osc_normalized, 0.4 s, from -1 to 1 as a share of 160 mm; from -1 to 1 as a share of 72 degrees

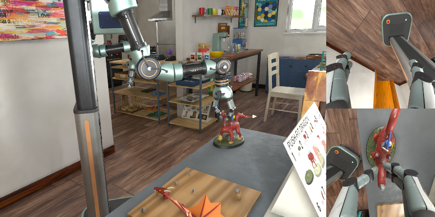R 507 -284 929, 10 -2 -99, 66 -74 8, 7, tips 0 -12 144, 12 12 146, -12 13 146. L 135 249 1006, -23 -1 -97, -15 -99 5, 126, tips 0 75 145, 12 -74 147, -12 -74 147. Base. Camera -5 -1337 1323, 20 94 -29, 97 -22 -3

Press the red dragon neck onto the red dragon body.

[-0.001, 0.001, -0.042, 0.000, 0.000, 0.000, 1.00, 0.000, 0.000, 0.000, 0.000, 0.000, 0.000, 0.000, 0.000, 0.000, 0.000, 0.000, 0.000, 0.000, 0.000, 0.000, -1.00, 0.000, 0.000, 0.000, 0.000, 0.000, 0.000, 0.000, 0.000, 0.000, 0.000, 0.000, 0.000]
